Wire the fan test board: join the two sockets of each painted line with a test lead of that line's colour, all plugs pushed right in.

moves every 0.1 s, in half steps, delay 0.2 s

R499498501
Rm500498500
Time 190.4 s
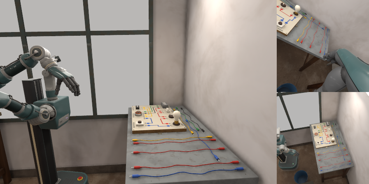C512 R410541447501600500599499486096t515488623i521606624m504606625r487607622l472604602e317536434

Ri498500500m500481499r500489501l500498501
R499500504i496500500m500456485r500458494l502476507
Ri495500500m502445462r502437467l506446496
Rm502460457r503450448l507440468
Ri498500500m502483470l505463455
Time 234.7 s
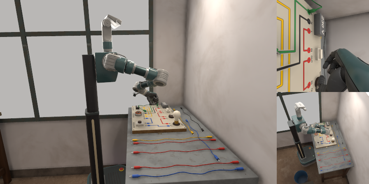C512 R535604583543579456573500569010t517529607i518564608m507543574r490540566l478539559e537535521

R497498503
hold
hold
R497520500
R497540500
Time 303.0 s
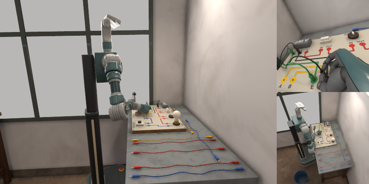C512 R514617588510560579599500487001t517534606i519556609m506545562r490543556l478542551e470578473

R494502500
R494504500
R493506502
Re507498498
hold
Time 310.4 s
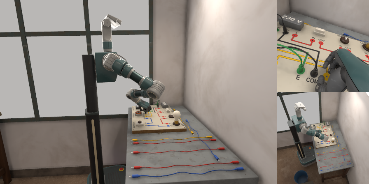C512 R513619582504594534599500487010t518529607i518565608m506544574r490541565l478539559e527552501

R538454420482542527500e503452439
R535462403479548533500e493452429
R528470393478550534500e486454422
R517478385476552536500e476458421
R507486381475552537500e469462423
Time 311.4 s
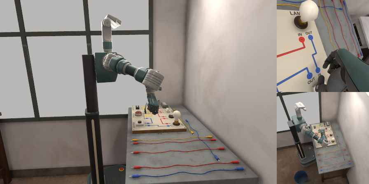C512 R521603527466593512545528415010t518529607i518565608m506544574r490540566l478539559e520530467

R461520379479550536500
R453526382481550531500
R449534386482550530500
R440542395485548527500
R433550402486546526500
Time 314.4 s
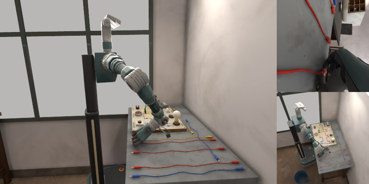C512 R493630470440572534450500413007t517531606i518564608m506544574r490540566l478539559e498527447

Rt501502500i501495500
Rt501503500
Ri501495500
Ri501495500
Rt500499499i500498499
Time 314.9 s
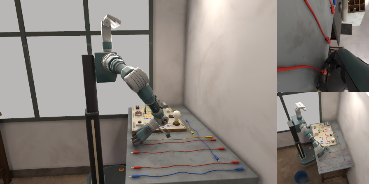C512 R493630470440572534450499413004t517534606i518562608m506544574r490540566l478539559e498527447

Rt501503498i501494497m500500498r500500498l501500498
Rt501507496i502490495m500500497r500500497
Rt502514493i503484492m500500497l501500497
R501500504501500499500t503517490i504482490m500500497r500500497
R501502504503500497500t502517490i503482489m500500497r500500497l501500498
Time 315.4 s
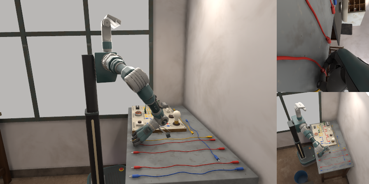C512 R493630470440572534450500413001t518536605i518560607m506544572r490540563l479539558e498527447

Rt502518489i503481488m500500497l501500498
Rm500500497r500500497l500500498
Rm500500497l500500498
R500502503m500500497r500501497l500500498
R500496503
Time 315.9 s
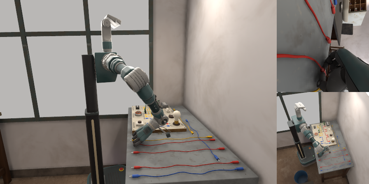C512 R493630470440572535450501413000t518537605i519560607m506544567r490540560l479539554e497527447

R501488504m500501497l500501498
R504470504503496500500t501516490i503482489r500501499
R510452501506490500500t501512493i502486492m500501498r500501498
R520430500513482501500t500508495i501490494m500501498l500501499
R534414499518472501500t500507496i502491495m500500499r499501499
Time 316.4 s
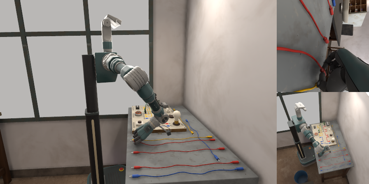C512 R494625471440572535452502412000t518537606i519560608m506545563r490541557l478540551e497525446

R551400502524462498500t500508495i502490494r499502499l500501499
R561392503530452495500t501511494i503488493m500500501l500501500
R568388505532448492500t501513493i503486492r500501500
R568386507532446490500t501515491i502484490
R569386512531444485500t502517490i503483489
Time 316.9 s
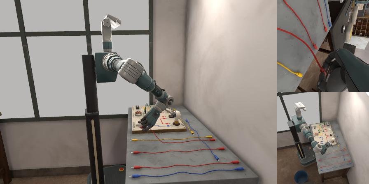C512 R506601471431567528482522404001t518537606i520559608m506545562r490543555l478542550e491515442

R568386516529444481500t502519488i504481487
R568386522528444477500
R565388527528444474500
R563392533526446473500
R559396540524450473500
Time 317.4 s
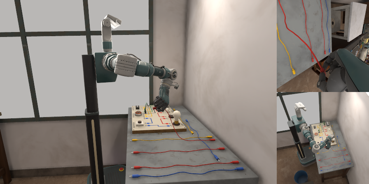C512 R525571474433573511535545417001t518537606i519559608m506545562r490543556l478542551e485508439

R554404547522454471500
R548412554521458473500
R539420563519462474500
R532426570519464477500
R522436577521468478500
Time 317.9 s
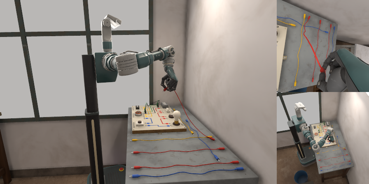C512 R541547485450587502575544451001t518537606i519559608m506545562r490543556l478542551e486507439

R514442583521470481500t502515491i503484490
R506450589520472486500
R500458592521474490500t501511494i502488493m500500499
R493466596521476493500t500507496i502491495
R486470598520478494500t500508495i502490494
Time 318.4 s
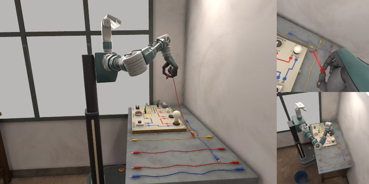C512 R547531506464593506592536482001t518536606i518559608m506545562r490543556l478542551e496507444

R482476599517480497500t500507496i502491495m500500501
R477480601516482498500
R475486601516484498500
R472492601516486498500
R470498599514488500500
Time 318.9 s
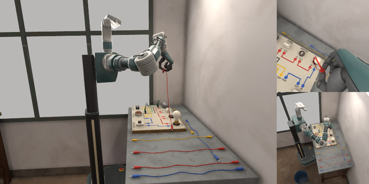C512 R543525533466593514594534506001t518536606i519559608m506545563r490543556l478542551e510507453

R470502599513490501500
R469508601513492501500
R468512600511494500500
R469518598511496500500
R470524597513498498500
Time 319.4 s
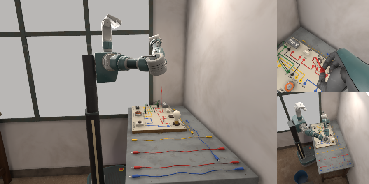C512 R536525559464591522593532519001t518536606i519559608m506545563r490543556l478542551e524509468

R473534594511502497500
R477540589511504497500t501509496i502490494e523470542
R483552587511510497500t500507496i501491494
R490562579511514494500t501510495i502489493
R497578572510520493500t501512494i502487492
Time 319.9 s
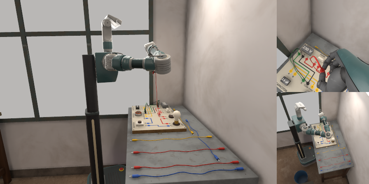C512 R530534584466589531593529521001t518536606i519559608m506545563r490543556l478542551e534510485

R508590564510526490500t501514492i503486490
R518602553510534487500t502516491i503484489
R525610543510540484500t502518489i504482488
R530616535512544481500t502519488i504481487e492578545
R533622529515548479500e485584544
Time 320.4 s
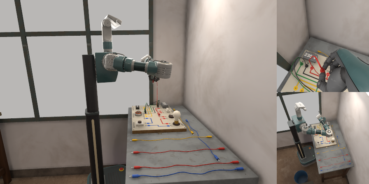C512 R533557602481588544598520501001t518536606i518559608m506545563r490543556l478542551e539520500

R534624528518548476500e477590544
R533622532522544474500e468594547
R529618539525536474500e461594546
R522614544525528477500e443608539
R516604541524518481500e425614522
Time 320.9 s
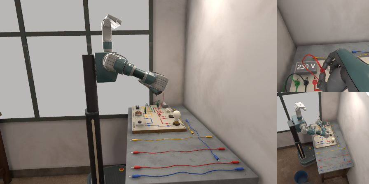C512 R543589611518580558593505465001t518536606i519559608m506545563r490543556l478542551e534542512

R512592534520510486500e420606508
R509574520514504491500e432578501
R506556508e449552498
R504536501
R501520499t502517490i503483488
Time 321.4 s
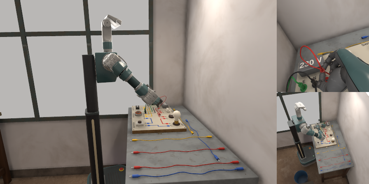C512 R546612620533566567589501455001t518536606i519559608m506545563r490543556l478542551e517568518

R500508500t501513493i502487491m500500499r500500499
Rt500508496i501491494l500500499
R497500500501500499500t500507496
Rl501500500
Rt501508496r500500501
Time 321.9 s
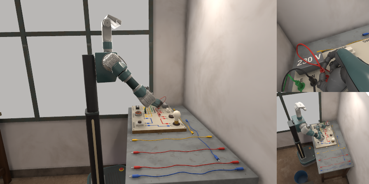C512 R547616620534566567589500455001t518536606i519559608m506545562r490543555l478542550e513571518

hold
hold
R500504500492500503500
R501508499487502504500t502507496i502492495m500500501
R501508501490502504500
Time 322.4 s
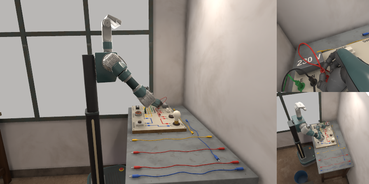C512 R547616619534566567589500455001t517536606i518559608m506545562r490543556l478542550e513571518

R501508501
R501506501t500507497i501493496
R501504501
R499504501t500508496i501492496
R499506501
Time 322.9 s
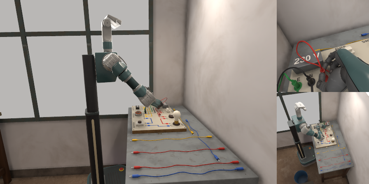C512 R548618619533570563589500454001t519536606i519559607m506545563r490543556l478542550e513571520

Rt500509496i501491496
Rt500508496i501492496
Rt500510495i502490495
Rt500512494i502489494
R499502501497500500500t501514492i503486492
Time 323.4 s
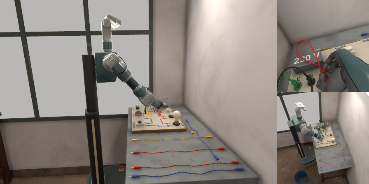C512 R548619619533570563589500454001t519536606i518559608m506545563r490543556l478542550e513571520

R496502501489498506500t501516491i503485491
R496502501479498510500t502518490i504483490
R499502501473500513500t501518490
R499502501470500513500i503483489e515484531
R496502501472500515500
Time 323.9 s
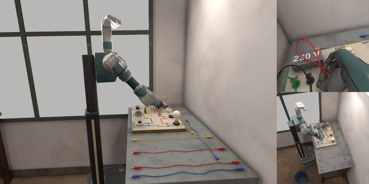C512 R547619619529578556589500455001t519536606i518559608m506545563r490543556l478542550e514570522

R497502500472500515500
R497502500472500515500
R497502500473500513500
R497502500482500507500
hold
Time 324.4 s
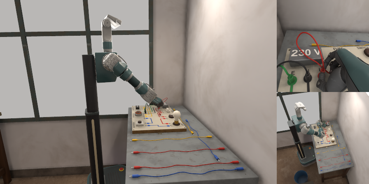C512 R547620619518592536589500455001t519536606i520559608m506545563r490543556l478542550e517567530

hold
R497506494t502520487i503480486
R497510494t502523485i504478484
R496514493t502523484i504477483
R497518494
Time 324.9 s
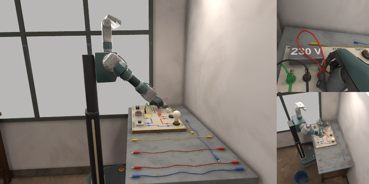C512 R547620618516594531589500455001t519536606i519559608m506545563r490543556l478542550e517566533

R497516497
R496516499e500500500
hold
hold
R499506499i505478485
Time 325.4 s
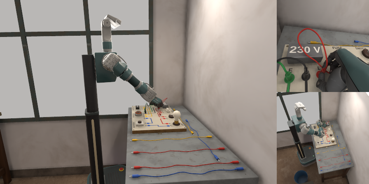C512 R547621618516594531589500455001t520536606i519559607m506545563r490543556l478542550e517566532

R499502501t500517489i503483490m500499502r500499502l500499501
R499500501t499505497i501496497m500498507r500499504l501499503
R499500501499504501500t498495500i499505500m500500508r500497507l501498507
R499494501490514507500t498493500i499506500m500499508r500498508l500498505
R500486503482522513500t498492501i498507501m500500505r500499505
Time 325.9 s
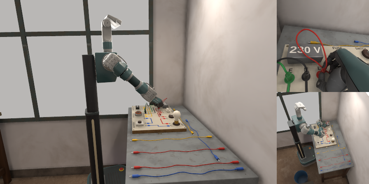C512 R547621618515594530589500455000t519536606i519559607m506544567r490542559l479541553e517566533

R499480507478528514500t499496501i499503501r500500502l500500502
R499482507478528514500t500499500r500500501e498472568
R499488504485518510500t500501500i500499500r500500501e504474545
Rl500500501
hold
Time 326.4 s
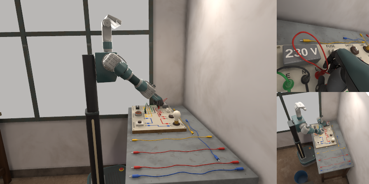C512 R547618618509599512578501437011t517529607i517566608m506544574r490540565l478540558e516563545

hold
Rl501500501
hold
R497500500499500499500t501504500i501495500
R499498499499498499500e507492501
R499498499499498499500t500504500i500495500e510490501
Ri501495500
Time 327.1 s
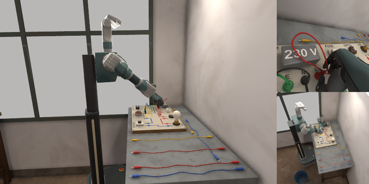C512 R547618618508599510577500437008t517530607i518564608m506544574r490540566l479540560e516561547

Rt500502500i501495500
Rt500502500i501495500
Rt500498499i500499499
Rt501508495i502491494m500500499r500500499l500500499
Rt502518489i503483488m500500497r500500497l500500497
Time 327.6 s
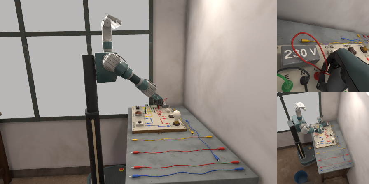C512 R547618617509599510578500437001t518534607i519557609m507544574r490540566l479540560e518560547

Rt503524484i504479483
Rm500500497r500500497l501500497
Rt503525483i505477482m500500497r500500497
Rm500500497r500500497l500500498
Rm500500497r500500497l500500498
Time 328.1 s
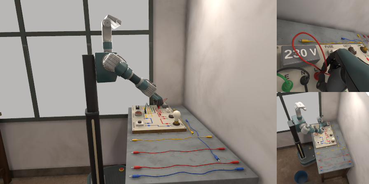C512 R547618618508599510578500437001t518534607i519557608m507544571r490540563l479540556e518560547

hold
R497504500m500500497r500501497l500501498
R497508500e503494503
R496512501m500500497l500501498e507488504
R497516500m500501498r499501499e504492504
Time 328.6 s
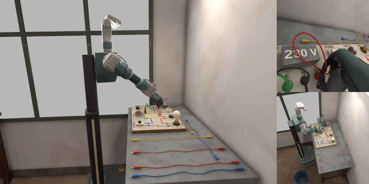C512 R547618618509599510578500437001t518535607i518557609m507544566r490540558l479540553e518560547

R496518499e500500503
R496520499
R496520499t501525482i505477484r500501499l500501499
R496522499
hold
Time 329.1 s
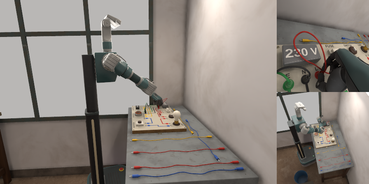C512 R546618618509599511578500437001t520534607i519556607m507545563r490541557l478541551e519558548

R496522499
hold
hold
R496524496499502501500
R497528494500502503500
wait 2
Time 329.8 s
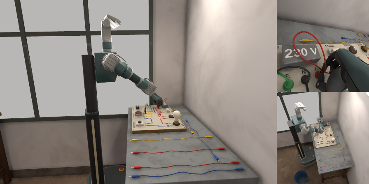C512 R546618618509599511577500437002t520534607i519556607m507545563r490542556l478542551e519558548

hold
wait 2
R497508500t500517490i503484490r500501500
R499502501t500504498i501495498r500501500
R499500501t500499500i500501500r500499500
R497498500t500498500r500499500
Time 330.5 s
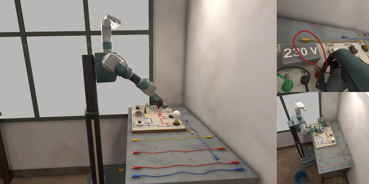C512 R547620617508599511577501436001t520534607i519556608m507545563r490542556l478542551e519559547

R496494496t500498500i499503500
R491488492t500497500i499503500
R488476486500498500500t499496500i499507500m500499503r500499502l500499502
R490466482500494500500t499498500m500499507r500499503l500499503
R501460476501486499500t499499500m500498507r500499507l501498506
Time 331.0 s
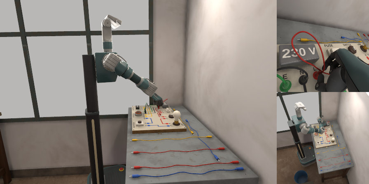C512 R546618616508599511577501437006t520531607i518559608m507545563r490542556l478542551e519559546

R515456470501474499500t499500500m500500506l500499504e536474443
R536458457501462499500m500500504l500500503e545462422
R550462445497452497500t499500500m500501503r500500502l500500502e545454405
R555470426489450497500r500500502e539452396
R551474410480450497500r500500502e531448393
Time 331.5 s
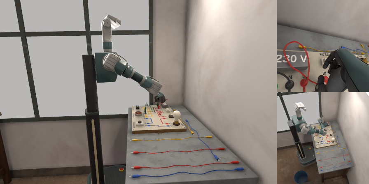C512 R549608610507599513587500451010t518529607i518565608m507543572r490540563l478540557e527554533

R537480396472456500500l501500501e521448398
R518484389466460501500r500500501e511450405
R495492384462464502500e503456414
R477498386459468502500l500499501e497462422
R457504392456472502500
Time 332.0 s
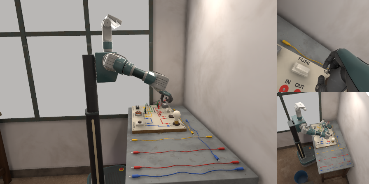C512 R561602581505600493600495496010t518529607i518565608m507544574r490540566l479540559e534540506

R439510402455474501500
R432510420456478499500
R434512439463484498500e497500494
R447510460472492498500
R461506477480496497500
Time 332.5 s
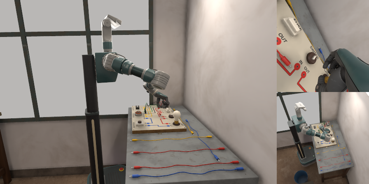C512 R548603554510590458598499521010t518529607i518565608m507544574r490540566l479539559e532535491

R477504492489498497500
hold
hold
hold
R500504514500500503500
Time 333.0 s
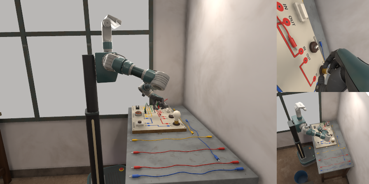C512 R541604549514584448597500525010t518529607i518565608m507544574r490540566l479539559e532536493

R502512530500498503500
R505524555500498503500
R507532573500500503500
R507536585501502501500e504528579
R507536582501502499500e501524579
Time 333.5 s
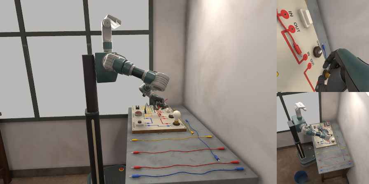C512 R542608557512585448597502525010t518529607i518565608m507544574r490540566l479539559e533538498

R504528562501502496500
R502518541501502496500
R500508520
R499502507
hold
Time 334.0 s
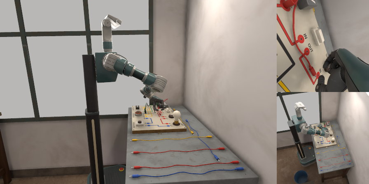C512 R544615573512585448597501523010t518529607i518565608m507544574r490540566l479539559e533545516

hold
R499506501496508499500
R497516503489514497500
R496526504486518497500
R497530503486518497500
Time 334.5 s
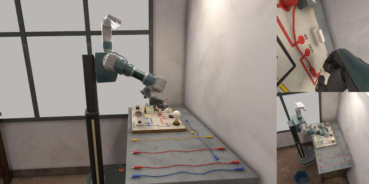C512 R544616573511584446598500520010t518529607i518565608m507544574r490540566l479539559e533546517

R499530501491514497500
R499526501
R499520501
R497514500
hold
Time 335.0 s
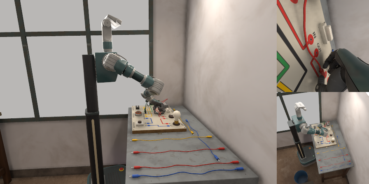C512 R544623573506579439600500509010t518529607i518565608m507544574r490540566l479539559e529552525

R497506500
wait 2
R497504500499498501500t501505501i501496501
R497502500497498503500
R497502500t501504500i501495500
Ri500495500
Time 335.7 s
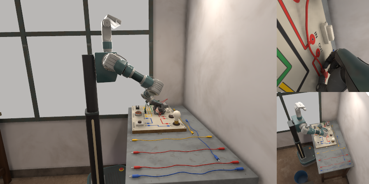C512 R544624573506579439600500510007t517531606i518564608m507544574r490540566l479539559e529552525

Rt500501500i500495500
Rt500501500i500495500
Rt500499500i500499500
Rt501502498i501496498m500500499r500500498l500500499
Rt501506496i501493496m500500497r500500497l501500497
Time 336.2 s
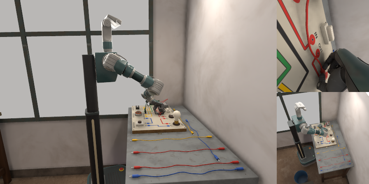C512 R544624574506579439600500510002t517534606i518559608m507544574r490540566l479539559e529552526

Rt501508496r500500497
Rt501508497i502492497m500500497r500500497l501501497
R496500501t501510495i502490495m500500497r500500497
R496494501t502517491i503484491m500500497r500500497l500500498
R497488500t503519488i504481488m500500497r500500497l500500498e507488498
